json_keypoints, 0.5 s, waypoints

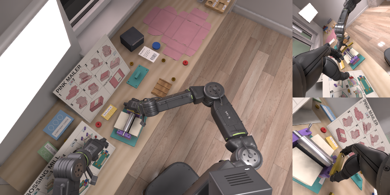R 578 -45 114, 7 -12 -99, 89 45 0, 71, tips 13 -2 105, 20 82 106, 5 82 105, -9 36 47, -18 35 43. L 462 207 324, 0 0 -100, -35 94 1, 40, tips 12 -13 104, 20 -66 105, 6 -66 105, -8 -34 55, -18 -33 50. Base. Camera 266 156 1178, 28 -26 -92, -64 -77 2
{"right": {"points": [570.5, -30.4, 232.4, 537.7, -65.8, 113.5, 618.9, -24.6, 113.7], "thumb": [12.9, -1.9, 104.5], "index": [20.5, 81.8, 105.8], "middle": [5.2, 81.7, 105.5], "ring": [-8.8, 35.8, 47.3], "little": [-18.3, 35.1, 42.6]}, "left": {"points": [462.4, 206.6, 444.3, 451.5, 235.3, 324.4, 472.7, 179.1, 324.1], "thumb": [12.4, -13.2, 104.2], "index": [20.3, -65.8, 105.2], "middle": [5.5, -65.8, 105.1], "ring": [-8.2, -33.9, 55.3], "little": [-17.8, -32.7, 50.1]}, "base": [0.0, 0.0, 0.000]}

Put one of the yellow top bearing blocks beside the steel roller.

{"right": {"points": [570.4, -31.2, 217.6, 544.2, -63.3, 98.7, 612.3, -28.7, 98.9], "thumb": [13.5, 20.2, 104.6], "index": [19.2, 69.3, 106.6], "middle": [4.9, 71.1, 105.3], "ring": [-9.0, 36.0, 47.2], "little": [-18.0, 35.1, 42.5]}, "left": {"points": [462.4, 206.6, 444.3, 451.4, 235.2, 324.5, 472.5, 179.3, 324.1], "thumb": [12.8, -12.5, 104.2], "index": [20.3, -65.9, 105.2], "middle": [5.5, -65.9, 105.1], "ring": [-8.2, -34.0, 55.1], "little": [-17.6, -32.7, 50.3]}, "base": [0.1, 0.0, 0.000]}
